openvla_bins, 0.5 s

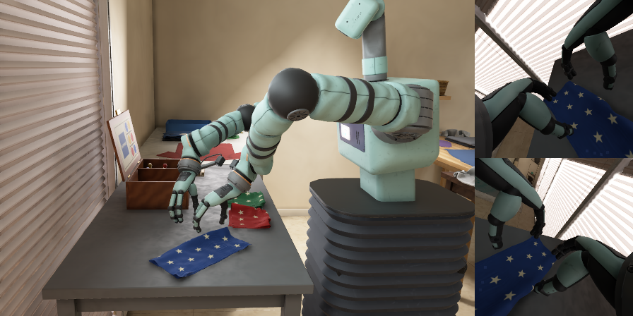R -131 150 992, 14 99 9, -49 15 -86, 61, tips 13 2 105, 18 76 105, 4 76 105. L -69 165 943, -20 91 37, 78 -8 62, 62, tips 13 -2 104, 18 -77 106, 4 -76 105. Base. Camera 478, 3 -97 -24

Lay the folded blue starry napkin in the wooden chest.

129 164 136 129 136 130 195 128 128 128 128 128 128 128 128 128 125 163 134 127 134 129 196 128 128 128 128 128 128 128 128 128 128 128 128
